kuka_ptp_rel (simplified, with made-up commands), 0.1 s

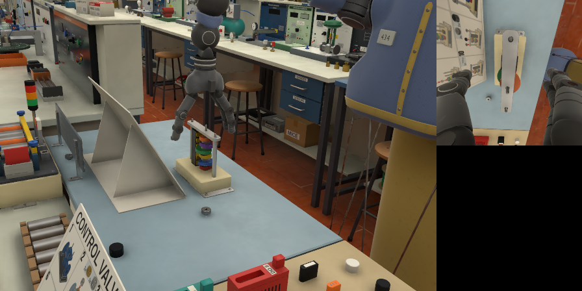R joints 118 39 -127 119 -64 10 -14, 665 -220 160, 0 0 -100, -100 0 0, 152, tips 0 -89 177, 15 87 179, -15 86 179. Torso joints 697. Base. Camera 1208 801 567, -47 -80 -37, -87 49 3

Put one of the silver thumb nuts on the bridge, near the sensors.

; hold
